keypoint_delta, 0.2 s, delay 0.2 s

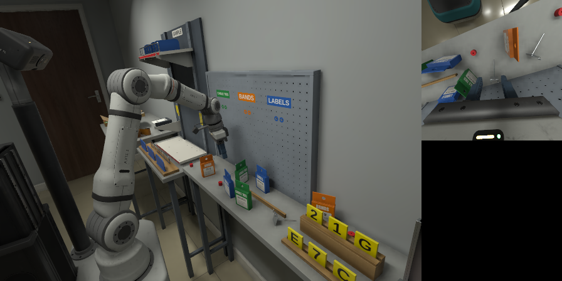R -1 422 943, 13 99 3, -27 1 96, 42. Base. Camera 543, -5 35 94, 99 13 0

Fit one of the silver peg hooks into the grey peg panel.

R524549513503500501507499502 B500500500
